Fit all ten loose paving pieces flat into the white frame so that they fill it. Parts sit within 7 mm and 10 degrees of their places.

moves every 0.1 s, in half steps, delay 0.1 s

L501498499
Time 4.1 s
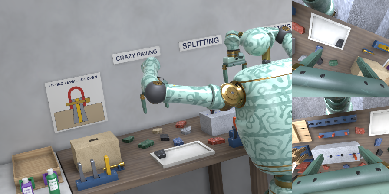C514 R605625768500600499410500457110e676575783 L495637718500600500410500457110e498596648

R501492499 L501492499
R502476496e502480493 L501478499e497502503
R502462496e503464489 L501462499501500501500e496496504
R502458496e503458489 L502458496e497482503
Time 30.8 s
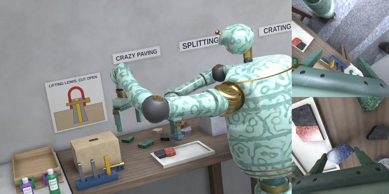C514 R517686750500600500464500593084e584611767 L466628640500600500435500424110e495594578

R497486446500416500500
R496488447500414500500
R497492449500414497500
R496494447499416499500
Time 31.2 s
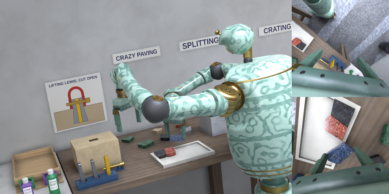C514 R516683738499600500415499552084e581607764 L466628640500600500435500424110e495594578

R496494447500416500500
R498496448500416500500
R498498448500416500500
R496500447500416500500
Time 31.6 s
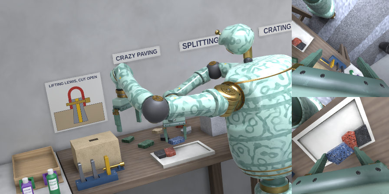C514 R515683727500600500401500489084e577605759 L466628640500600500435500424110e495594578

R496500447500416500500
R497502449500416500500
R497504449501416499500
R497510455501424499500e482510471
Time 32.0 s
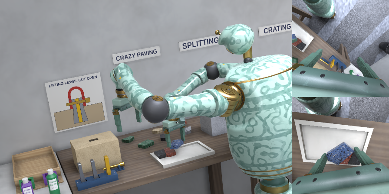C514 R514683715500600500427500432084e572603752 L466628640500600500435500424110e495594578

R498516462500440500500
R500518476500462500500
R499516490500482500500
R500508497500492500500
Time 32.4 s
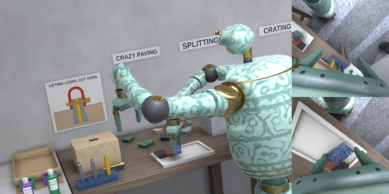C514 R514687707500600500465500406084e569606747 L466628640500600500435500424110e495594578

R501502499
hold
hold
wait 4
R503502503497500500500
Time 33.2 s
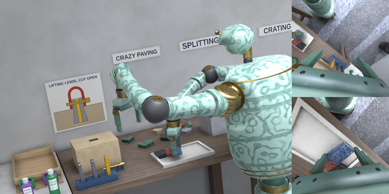C514 R514688706500600500469500405084e569607746 L466628640500600500435500424110e495594578

R503506503
R503508500
R500508500
R500510500
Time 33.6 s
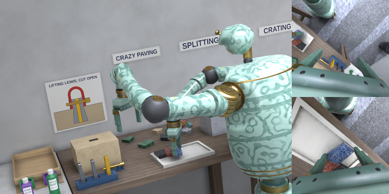C514 R514690707500600499469499405084e569608747 L466628640500600500435500424110e495594578

R501510501
R500508503
R500508503
R500508500
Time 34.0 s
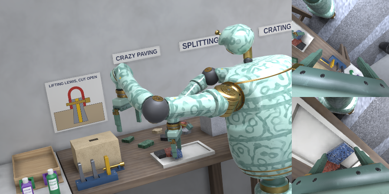C514 R514692707500600499468499405084e569610747 L466628640500600500435500424110e495594578

R499508499
R499508499
R499506499
R499504499500498500500
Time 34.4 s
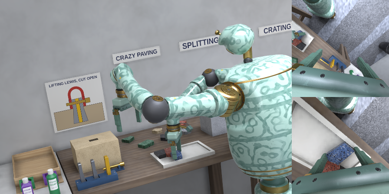C514 R514695707500600499468499405084e569611746 L466628640500600500435500424110e495594578

R501502499
R501500499
hold
hold
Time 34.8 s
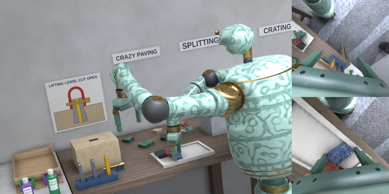C514 R513696707500600499469499405084e569612745 L466628640500600500435500424110e495594578

R500498500500500500510
R500498500500500500508
hold
hold
